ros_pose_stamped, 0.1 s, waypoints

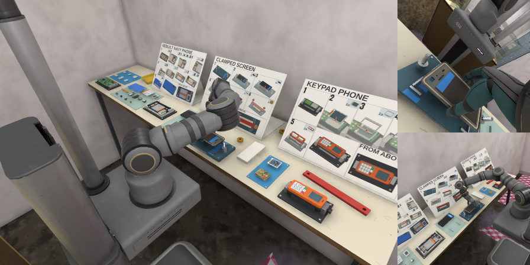R 421 115 56, 0 1 -100, -100 2 0, 67, tips 13 -1 105, 20 79 106, 5 79 105. Base. Camera -142 -497 680, 52 62 -59, 72 -69 -9
pose: {position: {x: 0.4208, y: 0.1150, z: 0.0560}, orientation: {x: -0.699, y: 0.715, z: 0.004, w: 0.002}}
gripper: {position: 0.0670}
thumb: {thumb_x: 0.0128, thumb_y: -0.0009, thumb_z: 0.1049}
index: {index_x: 0.0197, index_y: 0.0786, index_z: 0.1055}
middle: {middle_x: 0.0053, middle_y: 0.0789, middle_z: 0.1055}
base: {forward: 0.0000, left: 0.0000, turn_left: 0.000}

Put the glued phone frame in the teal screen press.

pose: {position: {x: 0.4206, y: 0.1140, z: 0.0426}, orientation: {x: -0.702, y: 0.712, z: 0.000, w: 0.003}}
gripper: {position: 0.0526}
thumb: {thumb_x: 0.0136, thumb_y: 0.0157, thumb_z: 0.1056}
index: {index_x: 0.0190, index_y: 0.0692, index_z: 0.1063}
middle: {middle_x: 0.0053, middle_y: 0.0711, middle_z: 0.1053}
base: {forward: 0.0000, left: -0.0005, turn_left: 0.000}
